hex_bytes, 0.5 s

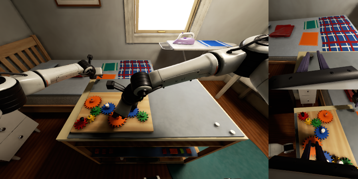R -95 408 253, -45 88 14, 29 -1 96, 19. L -297 430 616, -10 72 69, 99 0 15, 33. Base. Camera 489, 0 68 73, 100 0 0

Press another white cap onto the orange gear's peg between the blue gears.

7CD7FD84D800800800FF0800800800800800800BE3800800800
